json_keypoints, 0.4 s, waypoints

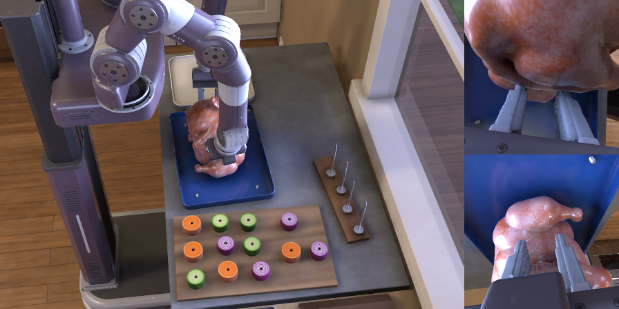R 280 -133 909, -9 46 -88, -98 -18 0, 34. L 265 35 912, -5 -50 -86, -100 6 2, 35. Base. Camera 182 -1234 2195, 8 65 -76, 99 -12 0
{"right": {"points": [290.6, -189.2, 1014.5, 306.5, -128.6, 908.7, 253.3, -138.4, 908.9]}, "left": {"points": [271.1, 95.4, 1015.4, 238.2, 36.8, 912.3, 292.5, 33.4, 911.3]}, "base": [0.0, 0.0, 0.000]}

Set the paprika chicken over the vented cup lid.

{"right": {"points": [307.6, -223.9, 1019.1, 321.2, -162.0, 913.7, 268.6, -175.9, 912.8]}, "left": {"points": [276.3, 138.9, 1022.5, 247.8, 80.5, 917.9, 303.0, 77.4, 919.2]}, "base": [-0.2, 0.0, 0.000]}
